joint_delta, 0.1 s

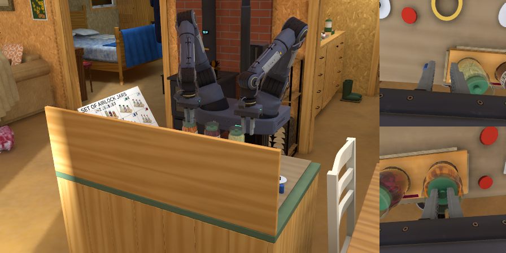R joints -34 29 -17 117 -16 43 31, 377 -107 138, 0 0 -100, 0 -100 0, 14. L joints 9 24 15 107 -33 55 25, 433 223 160, 0 0 -100, 1 -100 0, 25. Torso joints 589. Base. Camera 1903 857 783, -79 -50 -35, -52 85 -3

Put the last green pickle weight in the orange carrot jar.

R500502500500500499501511 B500500500
